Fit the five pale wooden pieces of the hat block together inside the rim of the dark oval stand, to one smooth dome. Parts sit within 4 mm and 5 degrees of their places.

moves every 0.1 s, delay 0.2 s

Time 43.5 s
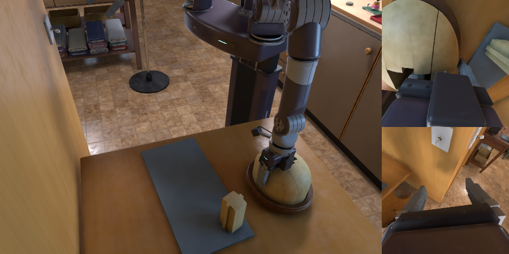C541 R408603548437555446424468556094e477510575 L564685400495600498414495449068e568560420

L501488501
L501474501
L502459501
L502450501500501500508
L499447499500505500500
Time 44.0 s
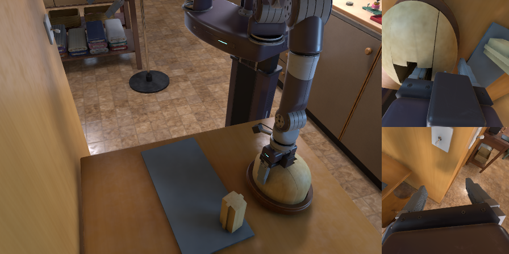C541 R408603548437555446424468556094e477511575 L564678400495600498414494449068e568552423

L494453495500510500500
L485472487500521499500
L478491479500530498500
L473504476500535498500
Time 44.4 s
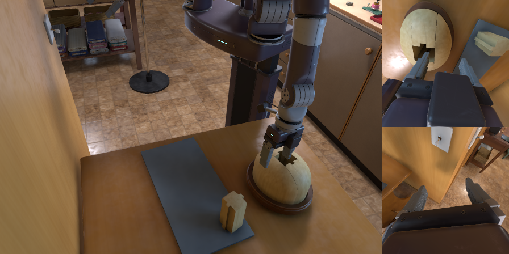C541 R408603548437555446424468556094e477511575 L564660399494600497411494455076e568539429

L472508475499536498500
L472509476499536498500
L472508476499536498500
L472508476499535499500
